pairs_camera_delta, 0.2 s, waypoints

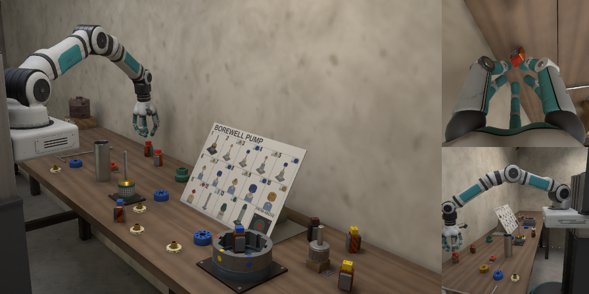R -330 -66 2078, 5 94 35, -83 -15 53, 34, tips 0 -25 146, 24 -8 147, 15 21 147, -15 20 147, -24 -8 146. Base. Camera 638, 2 -96 -28

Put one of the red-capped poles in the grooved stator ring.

position x=+2 y=+20 z=+0 rotation rx=+0.4 ry=+2.3 rz=+1.1 grip=-2 thumb thumb_x=+0 thumb_y=+2 thumb_z=+0 index index_x=-2 index_y=+1 index_z=+0 middle middle_x=+0 middle_y=-1 middle_z=+0 ring ring_x=+1 ring_y=-1 ring_z=+0 little little_x=+1 little_y=+0 little_z=+1
